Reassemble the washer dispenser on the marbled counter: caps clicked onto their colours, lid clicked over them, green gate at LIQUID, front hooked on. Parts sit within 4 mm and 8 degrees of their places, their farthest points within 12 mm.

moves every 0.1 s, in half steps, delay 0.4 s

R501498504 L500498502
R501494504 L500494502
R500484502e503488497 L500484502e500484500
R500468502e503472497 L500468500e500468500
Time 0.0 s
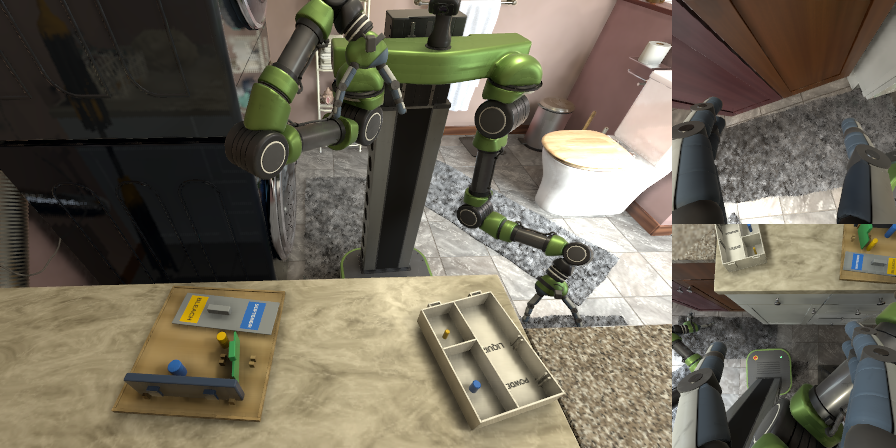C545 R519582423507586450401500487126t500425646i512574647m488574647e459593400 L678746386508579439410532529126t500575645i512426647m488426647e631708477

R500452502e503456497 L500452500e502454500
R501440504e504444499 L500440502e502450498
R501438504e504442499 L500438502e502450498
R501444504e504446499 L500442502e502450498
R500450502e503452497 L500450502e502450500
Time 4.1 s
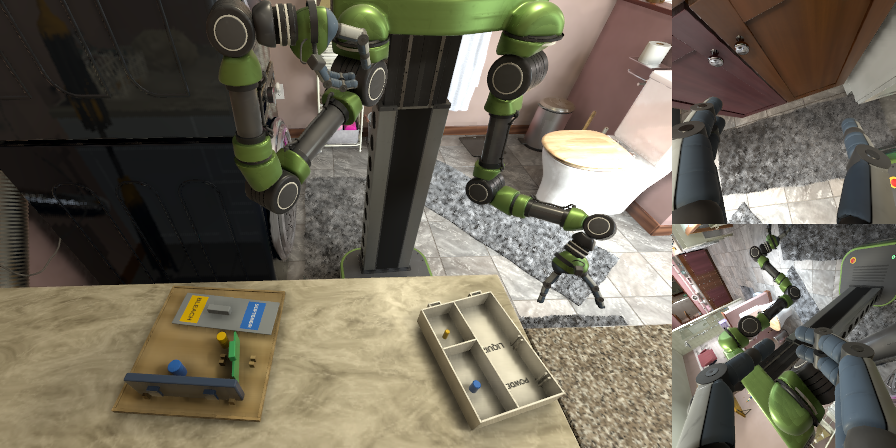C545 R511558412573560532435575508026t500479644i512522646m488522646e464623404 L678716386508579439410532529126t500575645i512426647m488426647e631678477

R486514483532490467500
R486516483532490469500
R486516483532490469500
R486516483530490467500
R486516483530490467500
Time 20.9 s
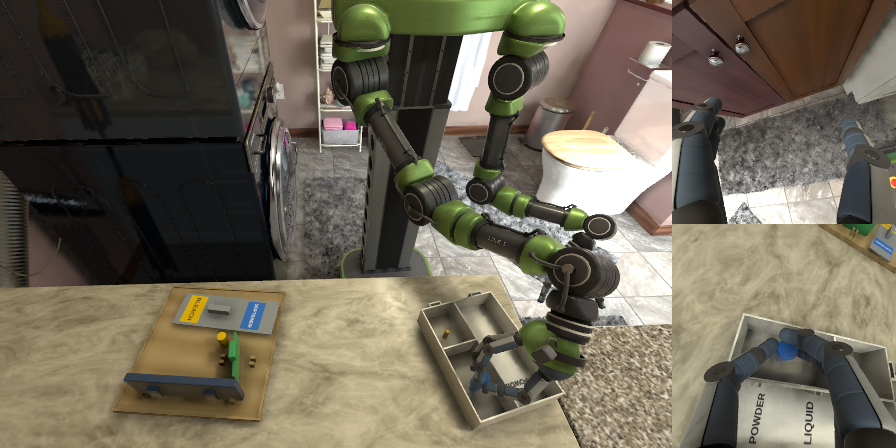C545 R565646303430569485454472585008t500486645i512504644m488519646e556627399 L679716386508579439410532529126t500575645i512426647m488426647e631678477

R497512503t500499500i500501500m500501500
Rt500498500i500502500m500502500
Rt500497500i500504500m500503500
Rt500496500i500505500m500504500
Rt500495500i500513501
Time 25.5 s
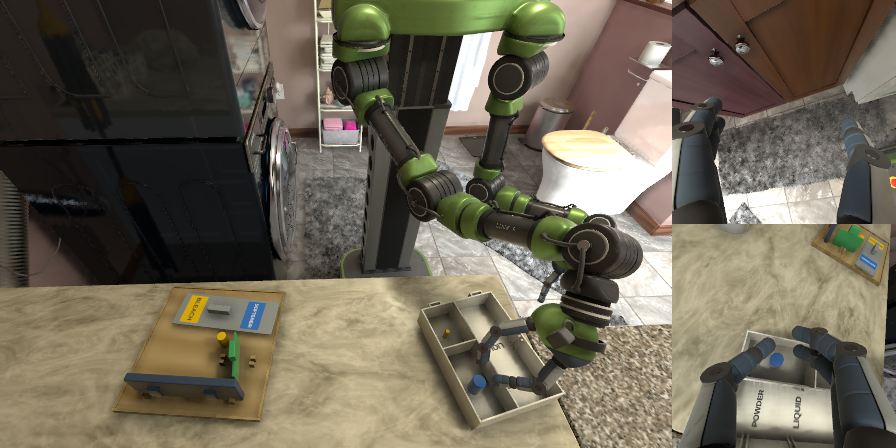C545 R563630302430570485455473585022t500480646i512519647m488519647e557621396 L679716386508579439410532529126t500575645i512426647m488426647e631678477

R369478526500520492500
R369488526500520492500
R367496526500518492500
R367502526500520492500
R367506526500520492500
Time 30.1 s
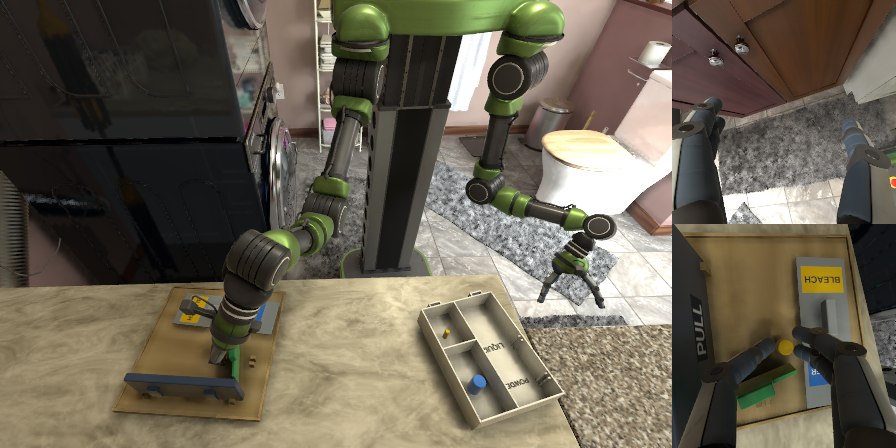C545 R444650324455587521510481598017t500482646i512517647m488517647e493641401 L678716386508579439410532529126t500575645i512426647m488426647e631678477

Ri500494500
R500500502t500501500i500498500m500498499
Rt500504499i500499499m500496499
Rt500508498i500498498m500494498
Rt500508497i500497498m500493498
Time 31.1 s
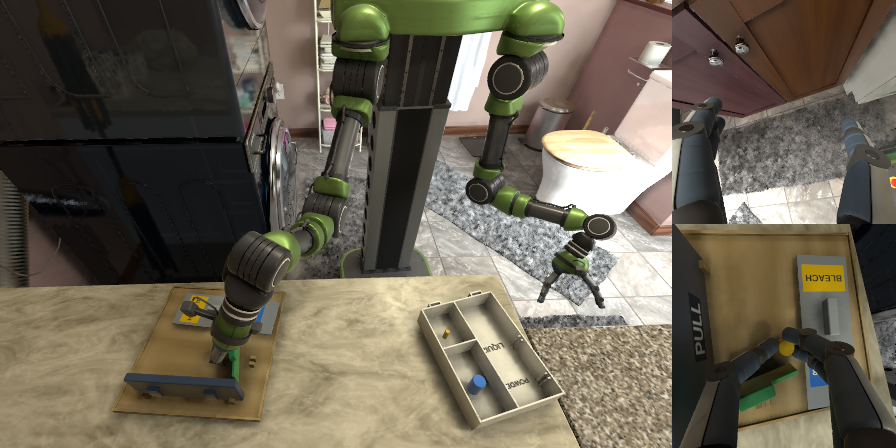C545 R444651324455587521510481598007t500487645i512506646m488515647e494642401 L679716386508579439410532529126t500575645i512426647m488426647e631678477

R498472502
R499450504
R503434503
R517422503498496500500
R538424504500492500500i500499500
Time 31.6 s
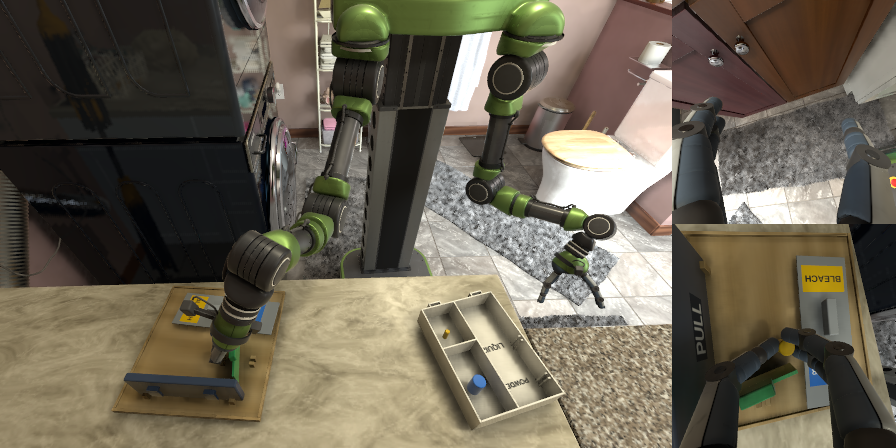C545 R444650324455587521510481598006t500487645i512505645m488515647e493641401 L678716386508579439410532529126t500575645i512426647m488426647e631678477

R571438505500484500500
R602460507502476500500
R620476507502470498500
R626486508502468500500
R626490508502468500500t500507497i500498499m500490496
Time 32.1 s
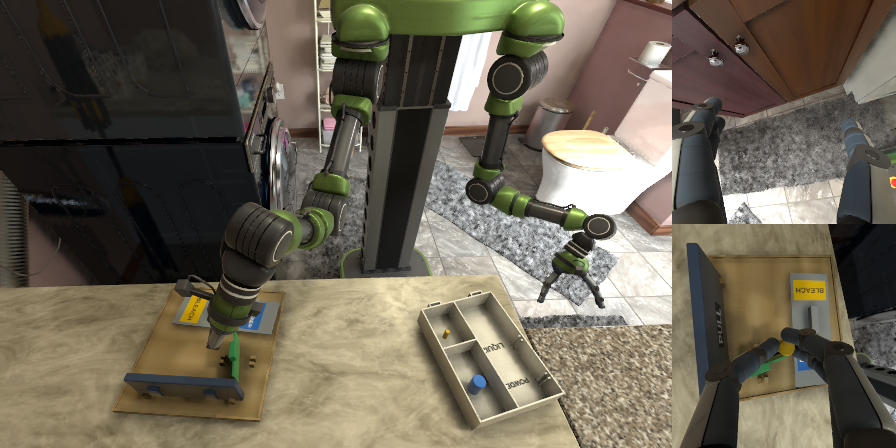C545 R448635324454587520507482598006t500487645i512505645m488515647e493636397 L678716386509579439410532529126t500575645i512426647m488426647e631678477

R626494508502466500500
R626498508503466497500
R626500508503466497500
R624502508502466500500
R624502508502466500500
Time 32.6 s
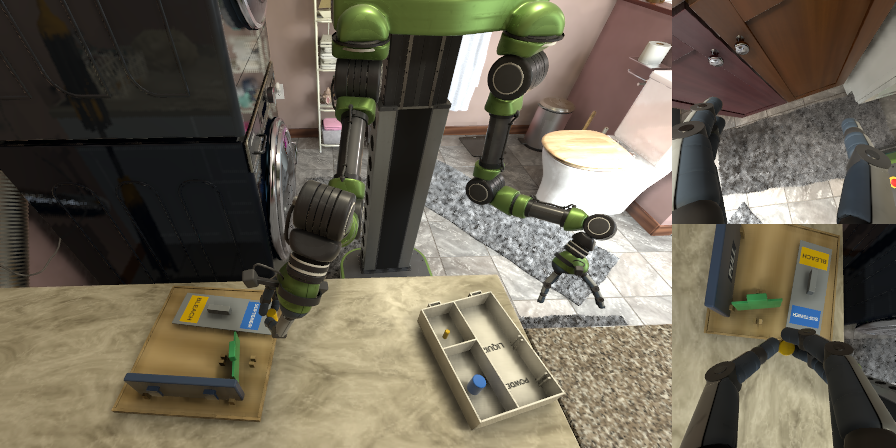C545 R474631325451587509485481597006t500487645i512505645m488515647e505640397 L679716386508579439410532529126t500575645i512426647m488426647e631678477

R624504508502466500500
R624506508502466500500
R626508508502466500500
R624510508502466500500
R624512508502466500500
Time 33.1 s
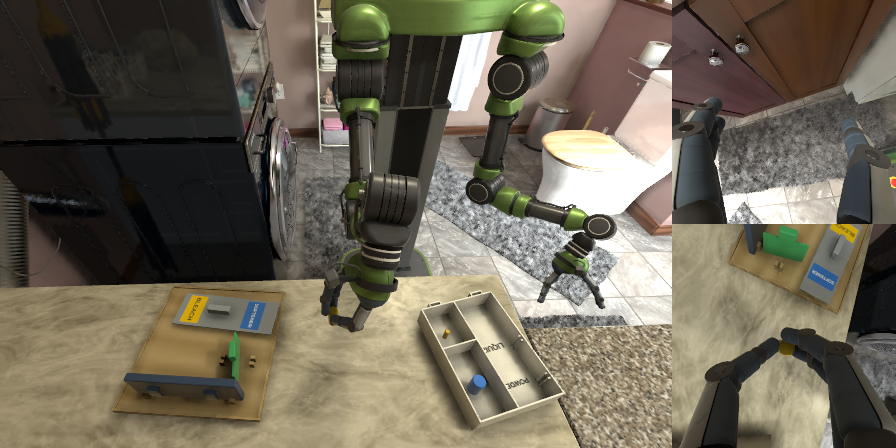C545 R502631326450587497460479589006t500487645i512505645m488515647e518644400 L679716386508579439410532529126t500575645i512426647m488426647e631678477

R623514509502466500500
R623516509502466500500
R618518507502468500500
R606520506502472500500
R585518506500476500500
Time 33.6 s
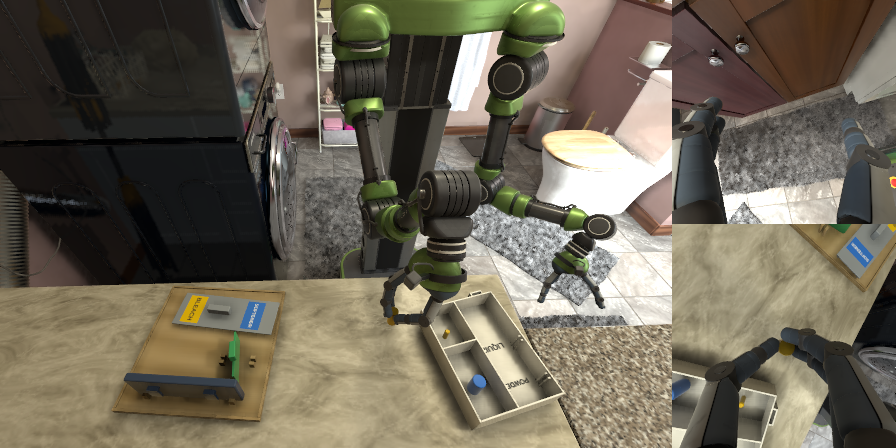C545 R531634327452586486438478575006t500487645i512505645m488515647e531646403 L679716386508579439410532529126t500575645i512426647m488426647e631678477

R559514506500482498500
R536508505500488498500
R517504503
hold
hold
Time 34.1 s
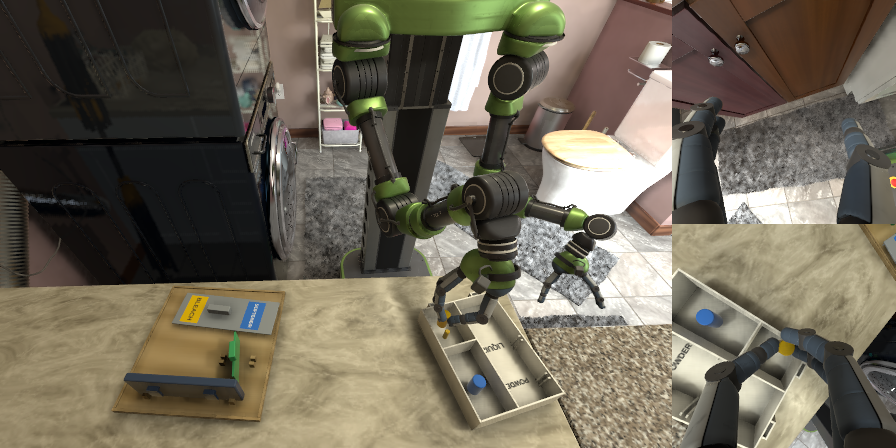C545 R554638328455586476423476559006t500487645i512505645m488515647e542647407 L679716386508579439410532529126t500575645i512426647m488426647e631678477

hold
hold
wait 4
R494498501
hold
Rt500506498i500499500m500489496
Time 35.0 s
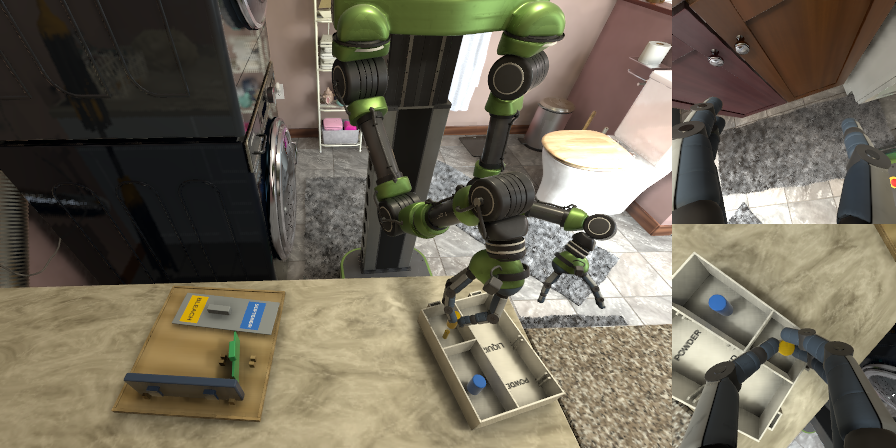C545 R558639329457587475421477556006t500487645i512505645m488515647e543647409 L679716386508579439410532529126t500575645i512426647m488426647e631678477

hold
hold
R498502502t500505498i500499500m500490496
R498506502498500502500t500504499i500501500m500491496
R501510504
R501510504498500502500m500492497
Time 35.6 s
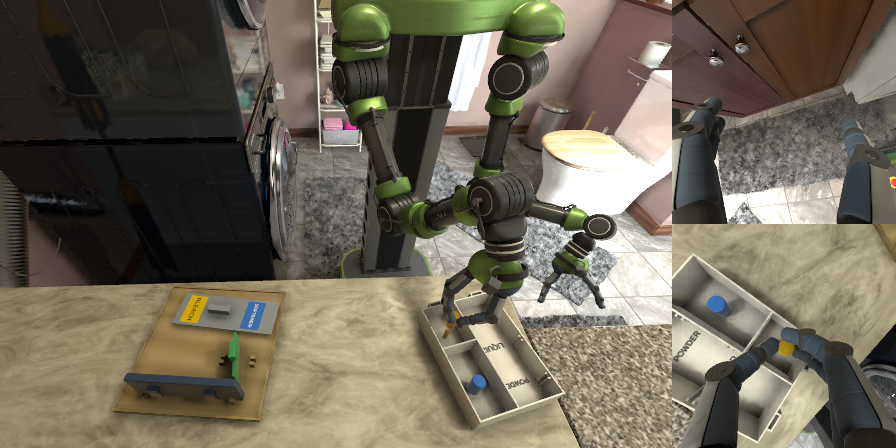C545 R558639328457587475421477556006t500487645i512505646m488515647e543647408 L679716386508579439410532529126t500575645i512426647m488426647e631678477

R499512504498500502500
R498512502
R498512502498500502500
R498510500
R498512502
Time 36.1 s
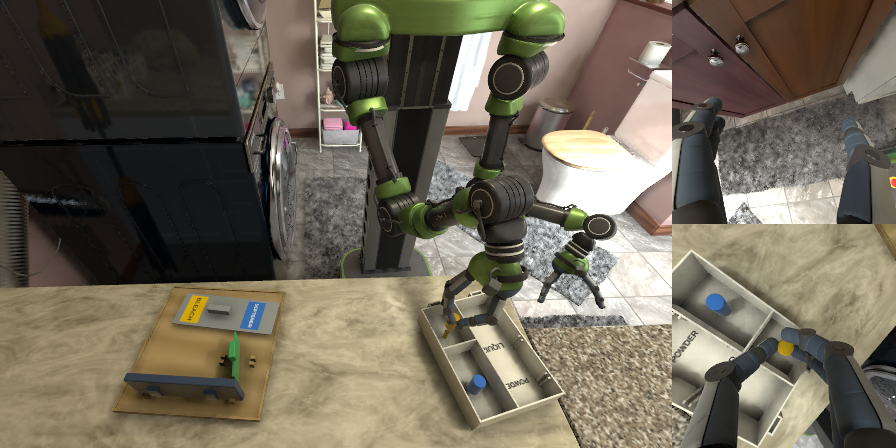C545 R558641329456586474421476557007t500486645i512506645m488514646e543648410 L679716386508579439410532529126t500575645i512426647m488426647e631678477

R498512502
R497512503
R497512503
R497512503
R498512502
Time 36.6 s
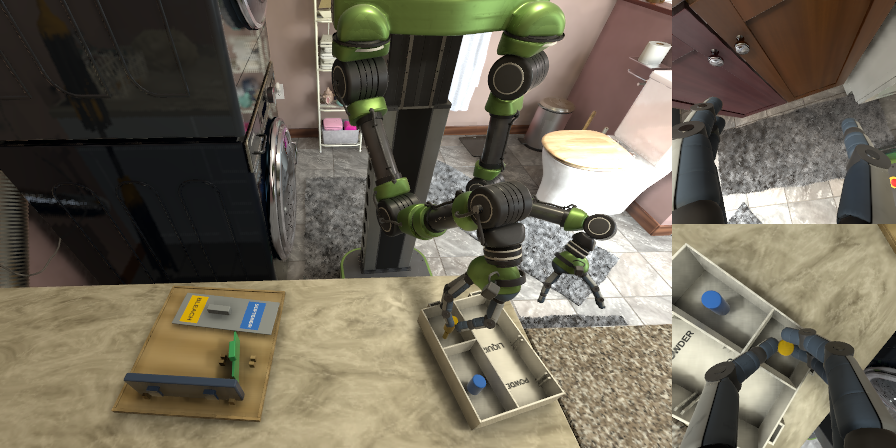C545 R558643329455585474421476557007t500486645i512506645m488514646e543650411 L679716386508579439410532529126t500575645i512426647m488426647e631678477

R498510500
R498512500
R498512502
R498512502
R498512502t500503499m500496499
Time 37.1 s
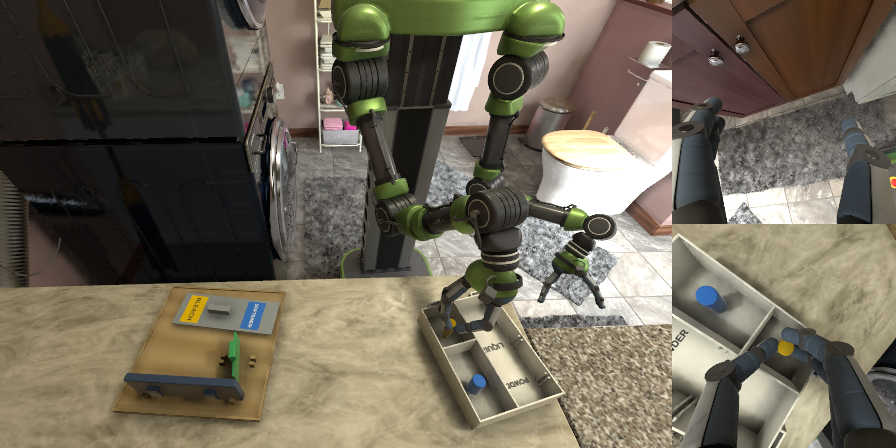C545 R558646329455585474421476557007t500486645i512506645m488514646e543652413 L679716386508579439410532529126t500575645i512426647m488426647e631678477

R498512502t500501500m500499500
R498510502t500498500i500502500m500501500
Rt500497500i500503500m500502500
Rt500496500i500505500m500504499
Rt500496500
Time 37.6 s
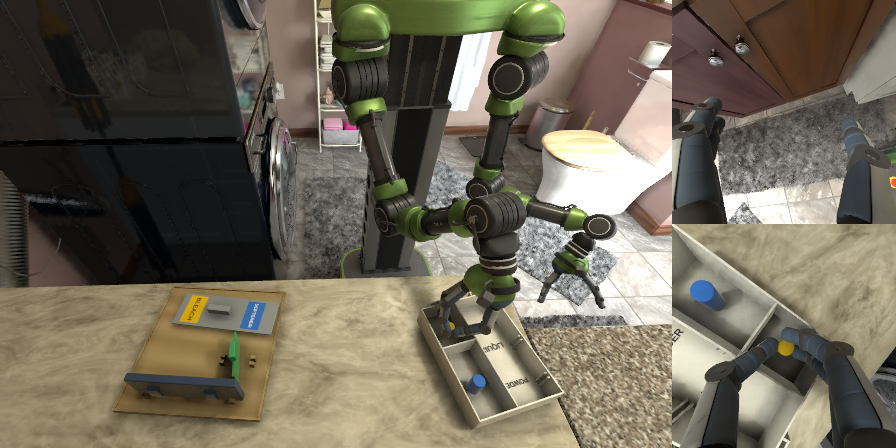C545 R558649329455585474421476557007t500486645i512506645m488515647e542653414 L679716386508579439410532529126t500575645i512426647m488426647e631678477

Rt500496500i500503500m500502500
Rt500496500m500499500
Rm500499500
hold
hold
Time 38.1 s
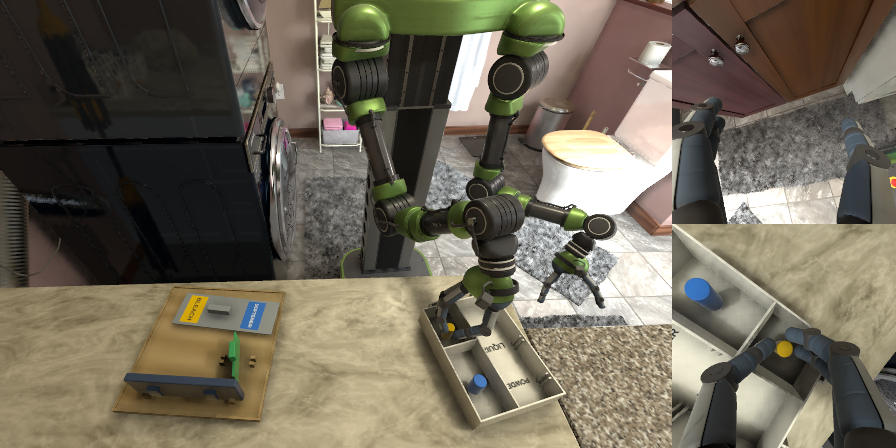C545 R558650329455585474421476557016t500482645i512510645m488519646e542653414 L679716386508579439410532529126t500575645i512426647m488426647e631678477

R497492503
R498484500t500503500i500498501m500496500
R498474500t500504500
R500472498t500504500i500497501m500496500
R501480496t500504500i500496500m500495500
R501488494t500504500i500495500
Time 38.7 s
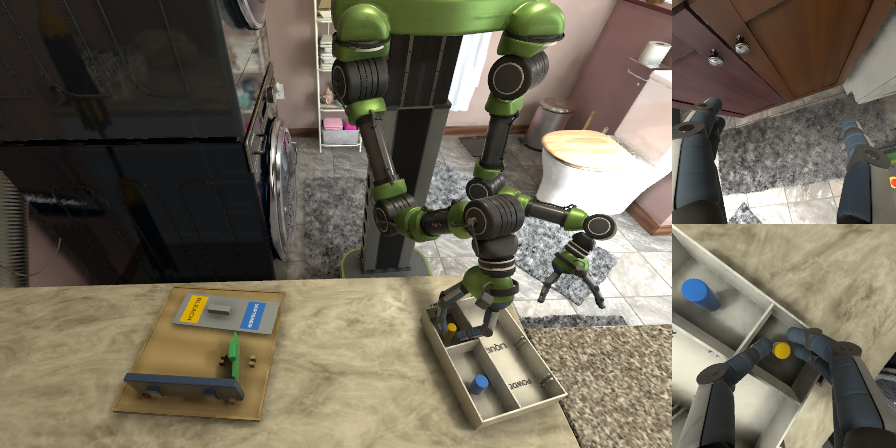C545 R558650329455585474421476557019t500479645i512511645m488518646e542653414 L679716386508579439410532529126t500575645i512426647m488426647e631678477

R501496496t500504500i500495500m500495500
R500500500t500504500i500497500m500495500
R498504502t500504500m500495500
R498506502t500504500m500495500
R498512502t500504500
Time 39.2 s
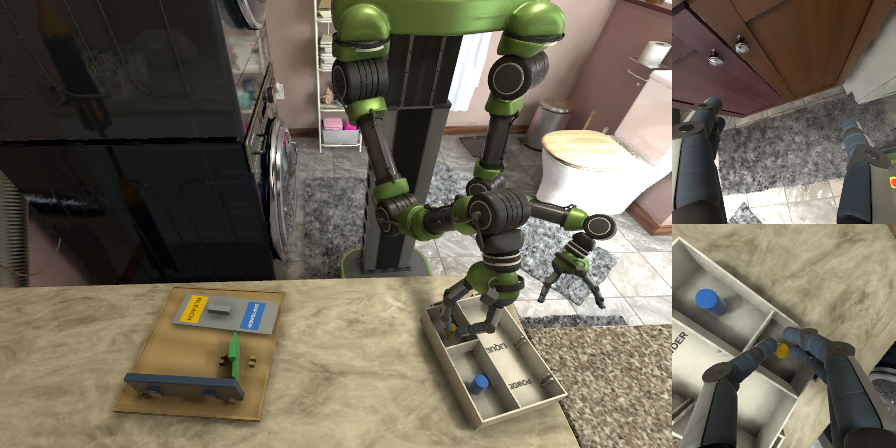C545 R558646328455585474421476557008t500484645i512507647m488512646e543651412 L679716386508579439410532529126t500575645i512426647m488426647e631678477

R498516502t500504500
R498524500m500499500
R498532500t500502499i500497499m500496499
R498538498t500505497i500494498m500493498
R496542499t500507496i500493497m500491497
